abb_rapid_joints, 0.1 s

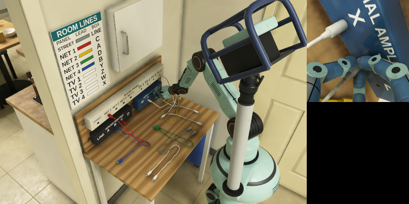R joints 26 51 98 -52 -33 89, 643 -213 77, 78 7 -62, 39 -84 39, 9, tips 0 -11 147, 8 5 147, -13 10 147. Torso joints 301. Base. Camera -186 913 1200, 46 -61 -64, -80 -60 -1
MoveAbsJ [25.9,50.6,97.8,-52.0,-32.9,88.9], vmax, fine, tool0;
g_MoveTo 8.5;
Set_thumb [0.0,-10.6,146.8];
Set_index [8.4,5.3,147.0];
Set_middle [-12.8,10.0,146.9];
Set_torso [300.9];
Set_base [0.0,0.0,0.0];

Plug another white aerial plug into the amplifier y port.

MoveAbsJ [25.8,51.0,97.0,-52.2,-32.7,89.3], vmax, fine, tool0;
g_MoveTo 0.0;
Set_thumb [0.0,-2.8,143.2];
Set_index [8.3,5.3,146.2];
Set_middle [-5.8,0.1,141.9];
Set_base [0.2,0.0,0.0];
